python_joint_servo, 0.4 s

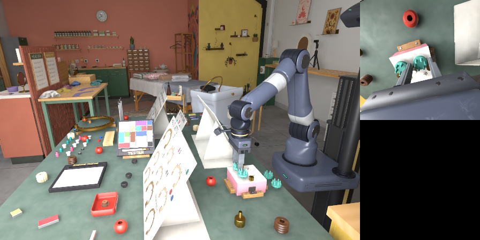R joints -28 30 84 0 66 24, 459 211 91, 0 0 -100, 6 -100 0, 42. Torso joints 411. Base. Camera 736 997 547, -6 -95 -31, -100 7 -3
arm.servo_j([-0.485, 0.521, 1.462, 0.001, 1.159, 0.421])
arm.gripper.move(0.042)
torso.move(0.411)
base.move(0.000, 0.000, 0.000)

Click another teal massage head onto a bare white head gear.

arm.servo_j([-0.589, 0.391, 1.564, 0.001, 1.188, 0.525])
